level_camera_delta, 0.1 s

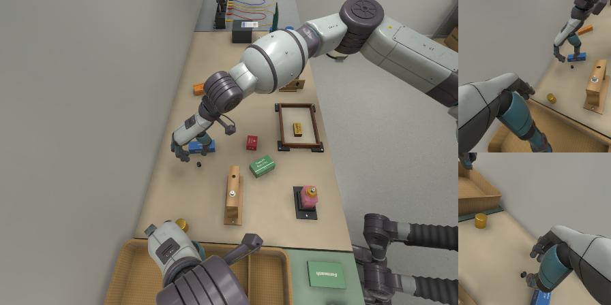R -141 611 410, 0 100 1, -98 0 -19, 39, tips 21 29 153, 34 88 155, 9 88 155. L -118 520 84, 0 100 0, 77 0 -64, 119, tips 23 13 152, 33 -129 154, 8 -125 155. Base. Camera 696, -3 83 56, 100 4 0

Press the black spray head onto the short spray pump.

R500501500500500500499t499499500i500499500m500499500 L500500500t498499500i501501500m501497500 B500500500
